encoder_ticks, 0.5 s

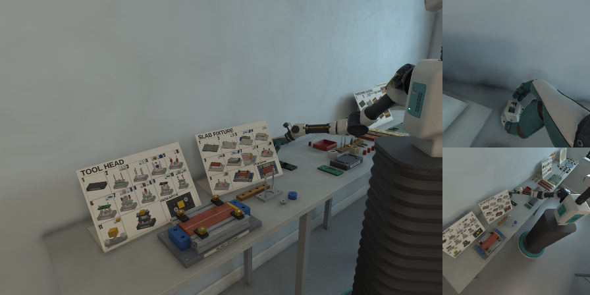R joints 18 39 58 55 -32 31, 538 -556 40, 47 42 -77, 67 -75 0, 54, tips 15 12 124, 23 80 125, 7 81 125, -10 41 59, -22 39 53. Torso joints 461. Base. Camera 587 1020 664, 14 -93 -35, -99 -13 -4
2249,2494,2705,2670,1687,2405,54,15,12,124,23,80,125,7,81,125,-10,41,59,-22,39,53,461,0,0,2048

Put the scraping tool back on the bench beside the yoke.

2237,2503,2737,2652,1675,2441,56,15,11,124,23,83,125,7,83,126,-10,40,65,-21,39,58,461,0,0,2048
